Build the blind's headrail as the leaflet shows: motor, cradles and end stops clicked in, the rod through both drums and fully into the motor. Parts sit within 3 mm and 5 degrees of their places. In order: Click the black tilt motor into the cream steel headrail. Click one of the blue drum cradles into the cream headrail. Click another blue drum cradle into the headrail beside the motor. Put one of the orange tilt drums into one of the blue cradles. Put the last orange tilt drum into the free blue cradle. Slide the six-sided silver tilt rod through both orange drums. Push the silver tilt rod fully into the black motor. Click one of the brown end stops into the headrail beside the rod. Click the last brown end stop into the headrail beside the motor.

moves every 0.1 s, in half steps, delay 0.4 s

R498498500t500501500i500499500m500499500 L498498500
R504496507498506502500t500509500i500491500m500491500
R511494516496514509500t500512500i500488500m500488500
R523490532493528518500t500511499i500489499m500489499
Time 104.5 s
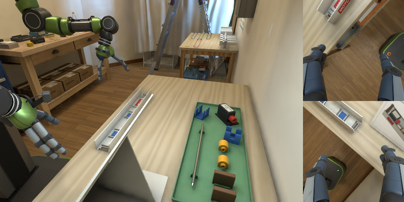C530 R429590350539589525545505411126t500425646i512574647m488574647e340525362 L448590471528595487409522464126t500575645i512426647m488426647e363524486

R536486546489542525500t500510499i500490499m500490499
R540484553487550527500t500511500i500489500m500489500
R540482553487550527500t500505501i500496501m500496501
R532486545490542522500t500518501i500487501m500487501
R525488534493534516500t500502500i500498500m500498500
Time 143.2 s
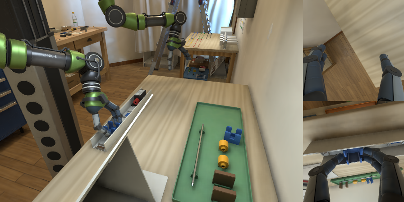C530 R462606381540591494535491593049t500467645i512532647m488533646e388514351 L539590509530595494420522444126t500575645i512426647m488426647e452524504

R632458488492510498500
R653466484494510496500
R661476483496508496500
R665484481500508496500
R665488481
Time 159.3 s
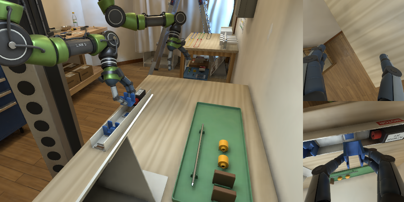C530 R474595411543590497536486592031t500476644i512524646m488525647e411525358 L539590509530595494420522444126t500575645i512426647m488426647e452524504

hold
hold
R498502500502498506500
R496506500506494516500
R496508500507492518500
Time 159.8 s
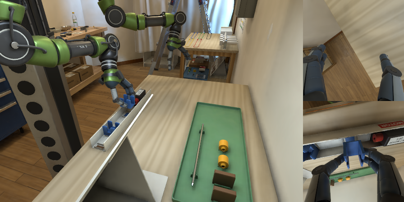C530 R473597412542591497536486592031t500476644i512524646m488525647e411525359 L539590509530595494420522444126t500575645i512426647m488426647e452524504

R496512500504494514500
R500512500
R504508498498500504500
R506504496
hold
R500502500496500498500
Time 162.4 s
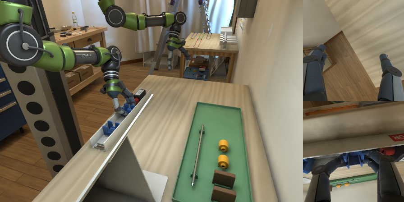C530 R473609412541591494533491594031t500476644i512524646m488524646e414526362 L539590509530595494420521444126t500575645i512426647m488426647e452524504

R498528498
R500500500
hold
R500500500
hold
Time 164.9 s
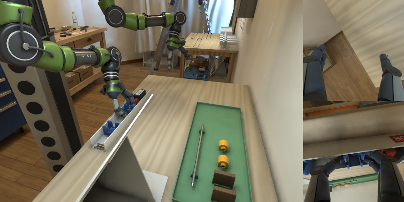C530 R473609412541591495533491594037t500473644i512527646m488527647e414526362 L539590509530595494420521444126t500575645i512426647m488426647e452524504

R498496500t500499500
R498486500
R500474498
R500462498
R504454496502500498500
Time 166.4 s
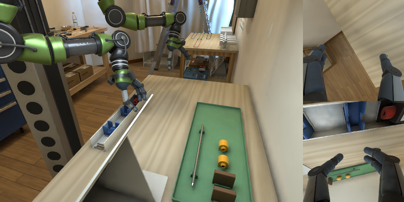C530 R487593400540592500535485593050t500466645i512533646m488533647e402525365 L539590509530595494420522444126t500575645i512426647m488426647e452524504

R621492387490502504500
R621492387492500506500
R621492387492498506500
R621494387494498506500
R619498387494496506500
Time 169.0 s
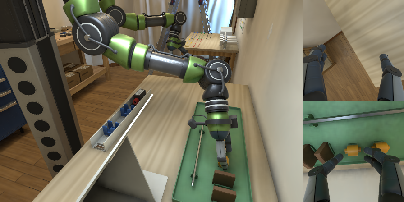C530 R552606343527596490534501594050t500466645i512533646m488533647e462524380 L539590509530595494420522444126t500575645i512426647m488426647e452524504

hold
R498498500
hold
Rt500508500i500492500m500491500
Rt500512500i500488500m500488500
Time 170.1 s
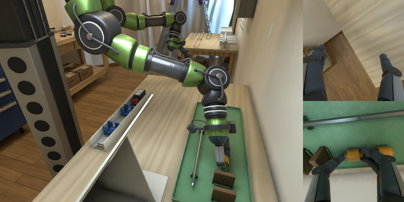C530 R552610343527596490534500594035t500473646i512527647m488523647e463524380 L539590509530595494420522444126t500575645i512426647m488426647e452524504

hold
hold
Rt500503500i500496499m500499500
Rt500499500i500500501m500501500
Rt500498500i500502500m500503500
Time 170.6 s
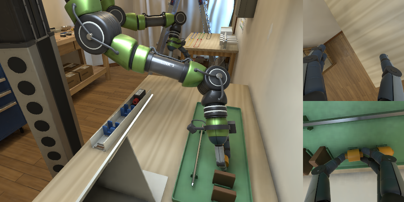C530 R552610343527596490534500594034t500474645i512527647m488523646e463524380 L539590509530595494420522444126t500575645i512426647m488426647e452524504

Rt500497500i500503500m500504500
Rt500496500i500504499m500505500
Rm500506500
Rt500497500i500501500m500505500
hold
hold
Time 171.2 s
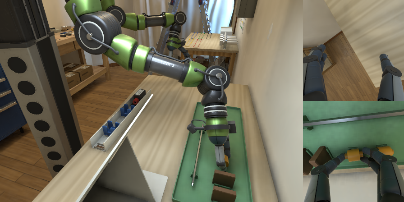C530 R552610343527596490534500594038t500472645i512529647m488525646e463524380 L539590509530595494420522444126t500575645i512426647m488426647e452524504

R496500502
hold
hold
hold
hold
R496500500t500504500i500495499m500496500
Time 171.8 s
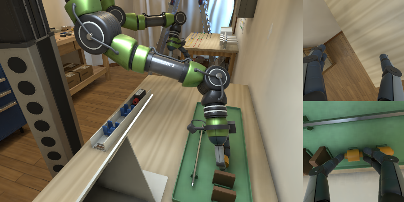C530 R552610343527596490534500594046t500468645i512532647m488531646e463524380 L539590509530595494420522444126t500575645i512426647m488426647e452524504

R494500500t500511500i500488499m500489500
Rt500511500i500488500m500489500
Ri500493500
Rt500502499i500500499m500499499
Rt500506497i500497498m500497498
Rt500509497i500495498m500494498
Rt500508497
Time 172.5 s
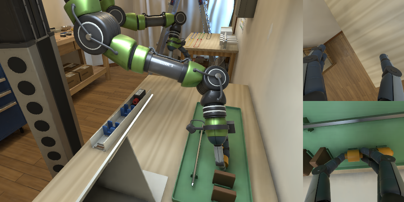C530 R551610343527596490533500594035t500473646i512525647m488526647e463524380 L539590509530595494420522444126t500575645i512426647m488426647e452524504

Rt500508498i500493499m500492498
hold
R498492500
R498480500
R494466500
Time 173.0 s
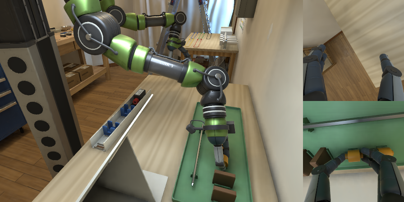C530 R551610343527596490534500594035t500475645i512526646m488526647e463524380 L539590509530595494420522444126t500575645i512426647m488426647e452524504

R488456502
R468452509498502500500
R439456520
R407460537496504500500
R378466555496506498500
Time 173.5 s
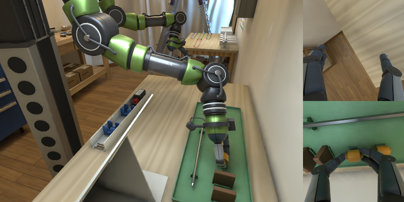C530 R551607343527596490534500594034t500474645i512526647m488526646e461524380 L539590509530595494420521444126t500575645i512426647m488426647e452524504

R360472566496506498500
R352476572
R348480574498504500500
R348482574498504500500
R346482572500504500500
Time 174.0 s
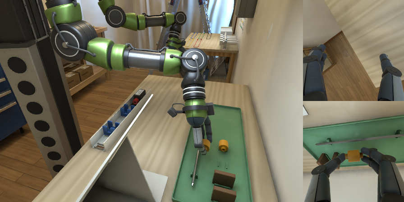C530 R535598350528595487536502593034t500474645i512526647m488526646e444529384 L539590509530595494420521444126t500575645i512426647m488426647e452524504

R346482570
R344484568
R344486566504500502500
R346488562
R350492558506496502500
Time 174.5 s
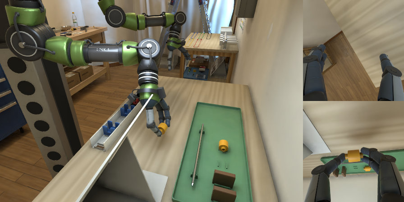C530 R503594365528595485539504592034t500474645i512526647m488526646e412529386 L539590509530595494420521444126t500575645i512426647m488426647e452524504

R369498548506496502500
R397508535506494502500
R431520520
R462532511
R482532505
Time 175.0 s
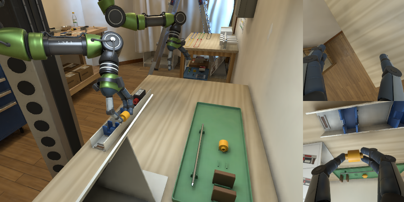C530 R471591378528595487538502592034t500474645i512526647m488526646e388520370 L539590509530595494420521444126t500575645i512426647m488426647e452524504

R492522504
R496510502
hold
hold
hold
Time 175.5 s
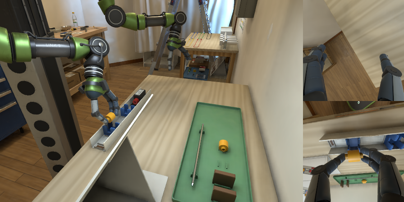C530 R460596382527596489536500593034t500474645i512526647m488526646e388515353 L539590509530595494420522444126t500575645i512426647m488426647e453524504

R498502500
R498506500
R498508502500498500500
R496510500
R496512500
R498512500
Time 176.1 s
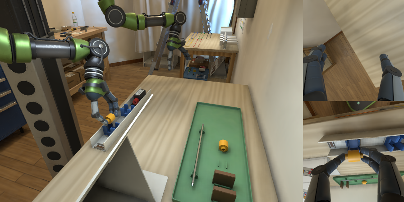C530 R460597382527596489536500593034t500474645i512526647m488526646e388515354 L539590509530595494420521444126t500575645i512426647m488426647e452524504

R498512500502500498500
R498512500
R498512500
R498512502
R498512502
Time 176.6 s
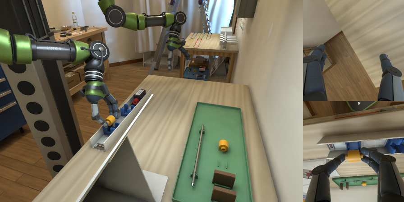C530 R460599382527596489535500594034t500474645i512526647m488526646e388515353 L539590509530595494420522444126t500575645i512426647m488426647e452524504

R498514500
R498514500
R498514500
R498512500
R498514500
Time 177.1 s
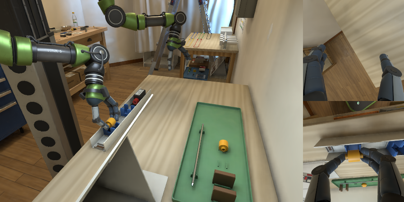C530 R460602382528596490535499594034t500474645i512526647m488526646e389516354 L539590509530595494420522444126t500575645i512426647m488426647e452524504

R498514500
R498514500
R498512500
R498512500
R498510500
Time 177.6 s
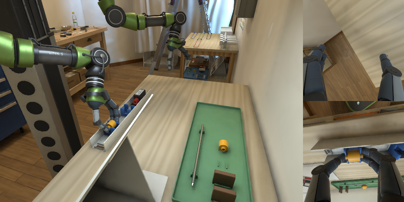C530 R460605382528596490535499594034t500474645i512526647m488526646e390516354 L539590509530595494420522444126t500575645i512426647m488426647e452524504

hold
hold
hold
Rt500503499i500496499m500496499
Rt500499500i500499500m500499500
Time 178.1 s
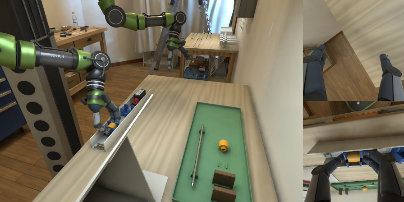C530 R460608382528596490535499594034t500474645i512526647m488526646e390517355 L539590509530595494420522444126t500575645i512426647m488426647e452524504

Rt500499500i500502500m500502500
Rt500498500i500503500m500503500
Rt500497500i500504500m500504500
Rt500494500i500506500m500505500
R498500500m500505500
Ri500503500m500503500
Rm500501500
Rt500499501
R498492500
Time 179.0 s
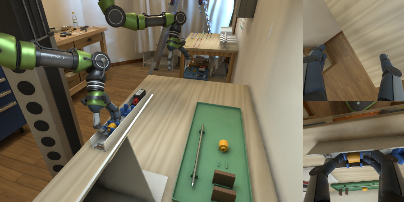C530 R460608382528596490535499594045t500469645i512531647m488531647e390517355 L539590509530595494420522444126t500575645i512426647m488426647e452524504

R498480500
R498468500
R498460500
R506456498500514496500
R518452495502538488500
R534454491507558482500
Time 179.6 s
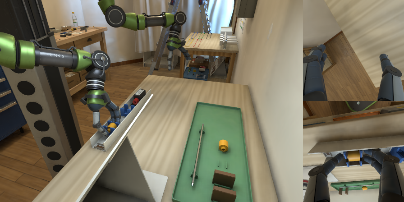C530 R460606382528596490535499594050t500466646i512533647m488533646e390517355 L539590509530595494420522444126t500575645i512426647m488426647e452524504

R548460489509568478500
R562470488511572474500
R574478488511574474500
R582484486515574474500
R588488485517572476500
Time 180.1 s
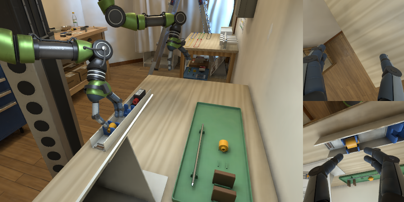C530 R464597381531594486555494584050t500466646i512533647m488533646e387516358 L539590509530595494420522444126t500575645i512426647m488426647e452524504

R595492483519572477500
R597496481523572477500
R599498481525572477500
R601498479527570479500
R601496477529570481500
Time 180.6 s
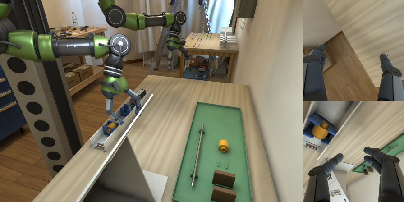C530 R481593378538590477587475543050t500466646i512533647m488533646e392522375 L539590509530595494420522444126t500575645i512426647m488426647e452524504

R603496475529568481500
R601494475531568481500
R601494473532570483500
R599494473532570483500
R599494471532570485500
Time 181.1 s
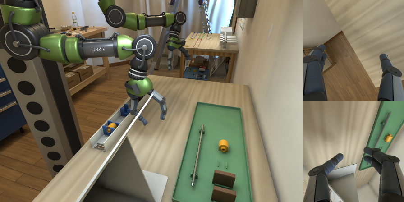C530 R502593374538589473590458489050t500466646i512533647m488533646e409528385 L539590509530595494420522444126t500575645i512426647m488426647e452524504

R597492471532568485500
R597492471534568487500
R593492473534570487500
R591492473534570489500
R585494474534570489500
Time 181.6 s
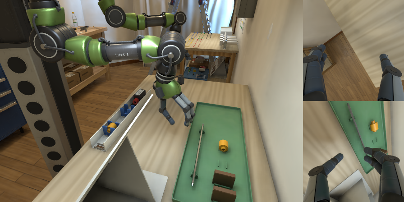C530 R524592369535590475566457438050t500466646i512533647m488533646e428531386 L539590509530595494420522444126t500575645i512426647m488426647e452524504

R581494474534570489500
R573498476534570491500
R565502478534570491500
R552506483532564493500
R538508487530558495500
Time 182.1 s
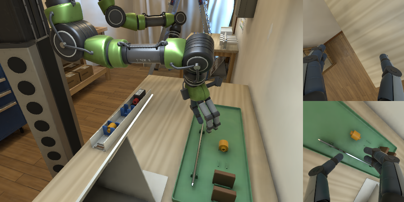C530 R543591363531593481522473406050t500466646i512533647m488533646e445529382 L539590509530595494420522444126t500575645i512426647m488426647e452524504

R522516493522542497500
R510528496512524496500
R502528498506512498500
R500518500502504498500
hold
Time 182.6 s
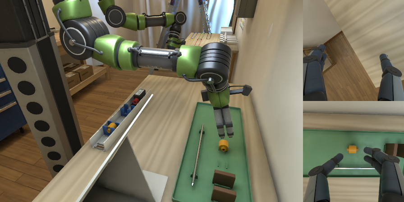C530 R556592360527596489474496403050t500466646i512533647m488533646e454527377 L539590509530595494420522444126t500575645i512426647m488426647e452524504

hold
hold
hold
R498510500
R500522500498500500500
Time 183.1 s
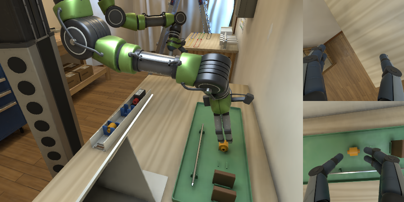C530 R557597359527596491467500406050t500466646i512533647m488533646e455526376 L539590509530595494420522444126t500575645i512426647m488426647e452524504

R500536502
R500546502
R498548502
R498542500
R498532500
R498524500
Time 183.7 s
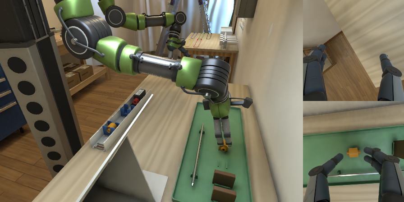C530 R557601359527596490467500406050t500466646i512533647m488533646e456526376 L539590509530595494420522444126t500575645i512426647m488426647e452524504

hold
hold
hold
hold
Rt500509500i500492500m500492500
